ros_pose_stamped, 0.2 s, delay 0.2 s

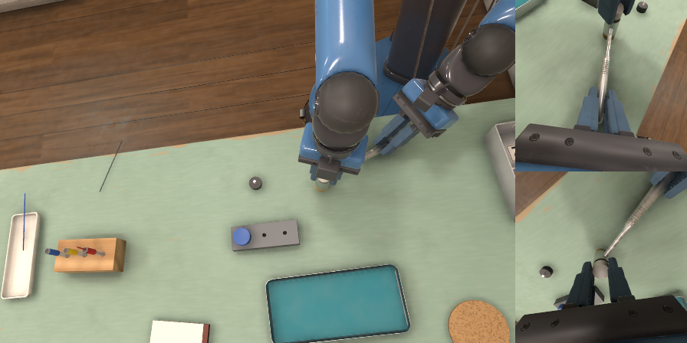R 566 33 914, 12 -6 -99, -29 95 -10, 23. L 450 96 871, 64 -34 -69, -48 -88 -1, 14. Camera 762 140 1572, -20 -30 -93, -53 84 -16
right_pose: {position: {x: 0.5664, y: 0.0330, z: 0.9136}, orientation: {x: -0.150, y: 0.986, z: -0.041, w: 0.055}}
right_gripper: {position: 0.0233}
left_pose: {position: {x: 0.4496, y: 0.0957, z: 0.8714}, orientation: {x: 0.891, y: -0.227, z: 0.381, w: 0.092}}
left_gripper: {position: 0.0138}

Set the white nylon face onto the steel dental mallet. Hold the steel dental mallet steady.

right_pose: {position: {x: 0.5665, y: 0.0330, z: 0.9134}, orientation: {x: 0.287, y: 0.956, z: -0.012, w: 0.064}}
right_gripper: {position: 0.0000}
left_pose: {position: {x: 0.4497, y: 0.0958, z: 0.8711}, orientation: {x: 0.891, y: -0.227, z: 0.382, w: 0.092}}
left_gripper: {position: 0.0000}
